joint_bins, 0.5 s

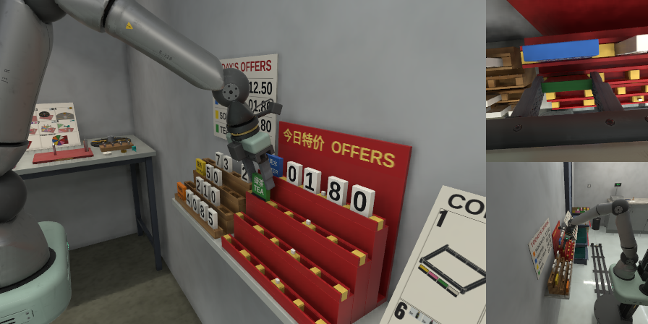R joints 13 16 -8 107 15 39 -31, 554 -158 176, 34 0 -94, 1 -100 0, 57. Torso joints 504. Base. Camera 184 -683 408, 50 82 -28, 85 -52 0

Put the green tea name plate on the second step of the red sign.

129 130 129 130 130 124 126 111 128 128 128 128
